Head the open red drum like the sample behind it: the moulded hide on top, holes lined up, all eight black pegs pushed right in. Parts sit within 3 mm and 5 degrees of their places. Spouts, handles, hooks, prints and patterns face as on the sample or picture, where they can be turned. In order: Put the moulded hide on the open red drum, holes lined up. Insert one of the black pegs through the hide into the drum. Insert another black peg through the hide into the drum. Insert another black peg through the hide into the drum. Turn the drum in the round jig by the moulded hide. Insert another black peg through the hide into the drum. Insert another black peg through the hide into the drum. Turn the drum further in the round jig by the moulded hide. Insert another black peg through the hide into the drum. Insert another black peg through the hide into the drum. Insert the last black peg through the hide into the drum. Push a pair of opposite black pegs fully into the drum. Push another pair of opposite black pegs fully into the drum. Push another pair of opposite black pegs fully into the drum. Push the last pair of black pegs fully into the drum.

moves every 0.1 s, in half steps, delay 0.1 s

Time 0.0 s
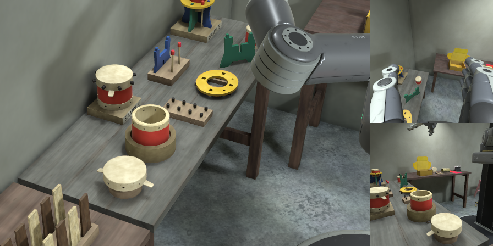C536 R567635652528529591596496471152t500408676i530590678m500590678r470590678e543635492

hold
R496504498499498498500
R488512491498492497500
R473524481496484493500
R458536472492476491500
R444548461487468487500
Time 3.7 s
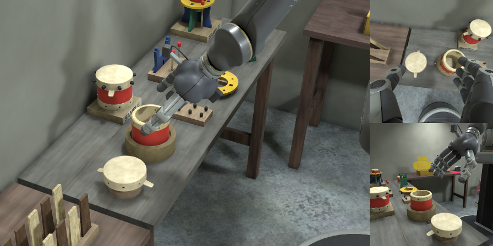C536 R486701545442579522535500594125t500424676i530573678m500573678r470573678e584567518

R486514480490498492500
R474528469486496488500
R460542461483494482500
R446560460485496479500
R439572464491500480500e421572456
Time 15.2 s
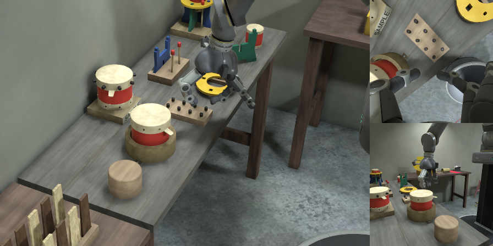C536 R515733600489599499593510535033t500466659i530624657m500521660r470625657e553591546

R491532519503478482500t500506500
R494520513503486489500t500505501m500499500
R497510506t500506501
R498502501502498499500t500505500
Rt500505500
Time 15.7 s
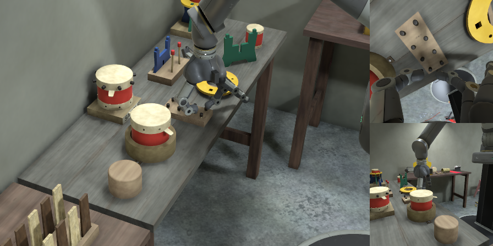C536 R514740604501600501587498549022t500474658i530624657m500519660r470625657e547599545

Rt500500499m500499499
Rt500502498i500497502m500496498r500498501
Rt500503500i500501500m500499500r500500499
Rt500502499i500500501m500498499r500499500
Rt500503499i500496503m500496499r500496504
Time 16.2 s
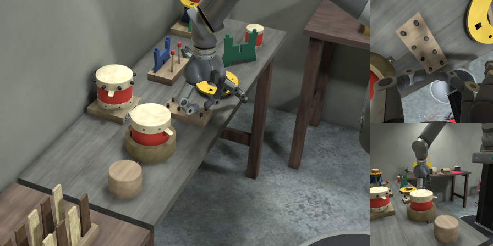C536 R514740604502600501587498549016t500478658i530624657m500517659r470623658e547599545

Rt500501500i500501500m500501500r500501499
Rm500502501r500502499
Ri500505496
R500504500i500504496
R500508500i500502498
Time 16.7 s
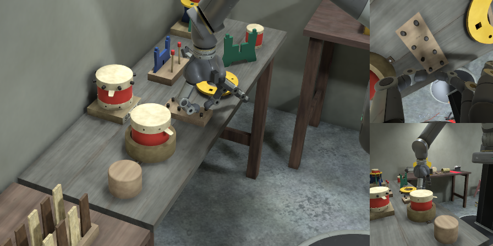C536 R514740604502600501587498549016t500479658i530624658m500518660r470625657e547599545

R500514500
R500518500
R500520500
R500518500
R502514499
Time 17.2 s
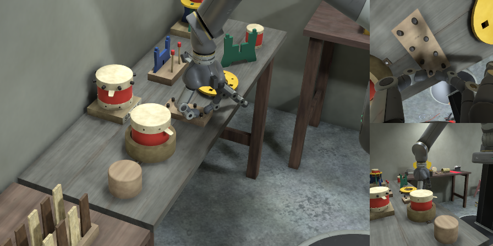C536 R514745604502600501587498549016t500479658i530625657m500518660r470625657e545602546

R502510499
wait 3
R500502500
hold
hold
Rt500504500m500496500
Rt500505500m500495500
hold
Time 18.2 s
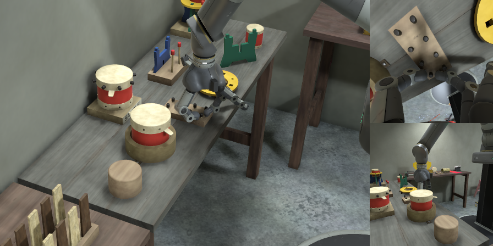C536 R514746604501600501587498549013t500480657i530625657m500517660r470625657e545603546

Rt500504500m500495500
Rt500498501m500500501
Rt500501499i500498502m500496498r500498501
Rt500503498i500493506m500492495r500495505
Rt500506496m500488493r500492507
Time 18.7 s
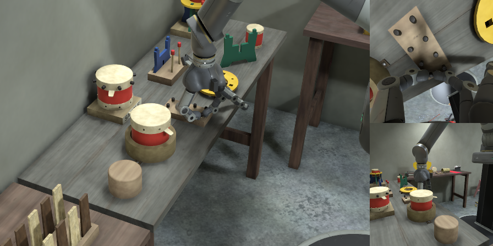C536 R514746604502600501587498549007t500483657i530624657m500513660r470623658e545603546

Ri500493506m500490494r500492506
Rt500507497i500492506m500490495r500492506
Ri500492506r500492506
Ri500492506r500492505
Ri500492505r500492505
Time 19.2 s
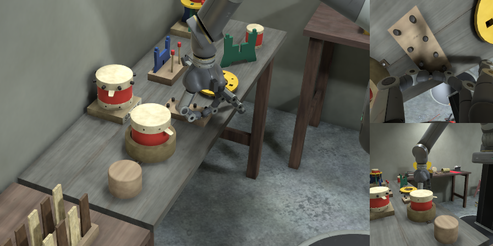C536 R514746604502600501587498549004t500484656i530613667m500511659r470613667e545603547

Rt500508496i500493504m500487493r500492505
R500496500t500511495i500497502m500482490r500492505
R500492500t500511494i500495503m500482489r500492504
R502486499t500511494i500495503m500481489r500495502
R502480499i500497502r500497501
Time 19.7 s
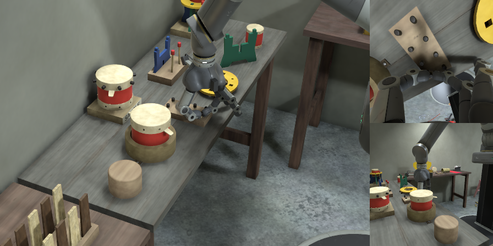C536 R514745604501600501587498549003t500485656i530605672m500511659r470600674e546602546

R501476497i500498501r500496502
R500476493502500503500
R506480471510498508500
R512484449517494513500
R512486437521494516500e534450443
